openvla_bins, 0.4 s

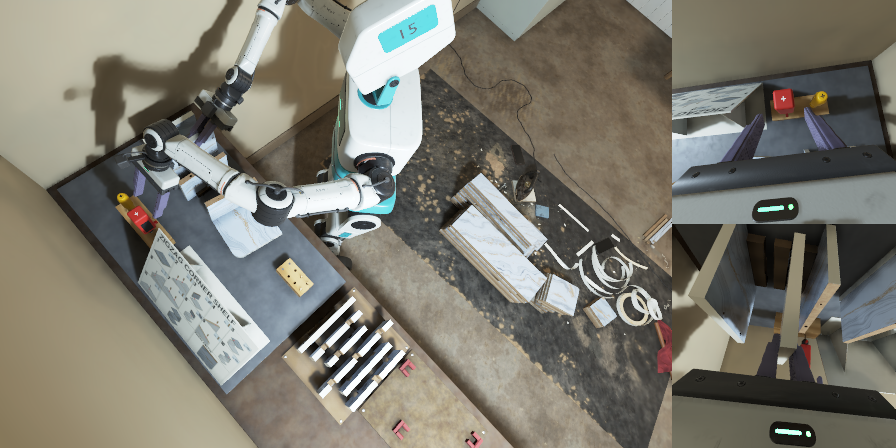R -455 -247 1195, -66 68 31, 68 72 -13, 17. L -523 -60 1057, -46 56 68, -69 -71 12, 75. Base. Camera 1317, 18 -33 -93

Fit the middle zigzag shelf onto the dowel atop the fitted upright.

141 106 68 128 130 129 0 128 128 128 128 128 128 149 128 128 128
